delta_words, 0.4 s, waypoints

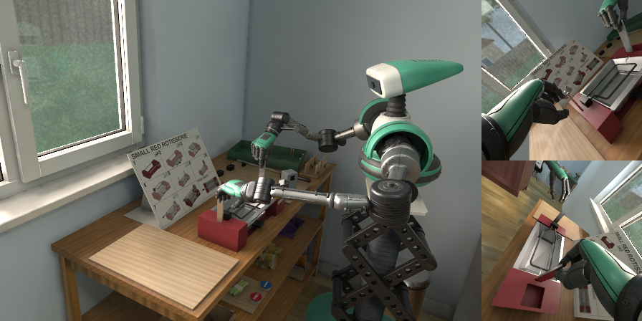R 119 578 1430, -7 99 -7, -65 -10 -75, 0, tips 15 36 124, 17 51 124, 6 45 62, -10 43 56, -22 42 51. L 3 588 1093, -23 90 36, 52 43 -74, 26, tips 15 -39 125, 21 -80 126, 4 -80 125, -12 -81 122, -28 -83 109. Base. Camera 789, 2 37 93, 100 -5 0

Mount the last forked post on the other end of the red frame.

R down 11 near 1 tipaway 1 tipleft 1 open 1t507528487i505478488r500500500l500500500 L right 0 open 1t500500500i501499500m500500500r500501500l500501501 B500500500
